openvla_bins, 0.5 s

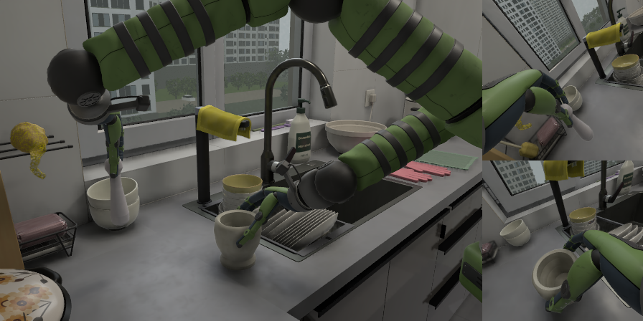R -2 152 860, -72 68 16, -7 -29 96, 98, tips 15 -15 144, 23 97 144, 6 98 144. L -248 7 757, -7 82 57, 19 57 -80, 29, tips 15 -22 147, 23 -65 143, 6 -67 144. Camera 474, 0 -96 -29

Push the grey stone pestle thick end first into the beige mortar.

128 128 128 128 128 128 181 128 128 128 128 128 128 128 128 128 214 116 144 126 129 129 29 128 128 128 128 128 128 128 128 128
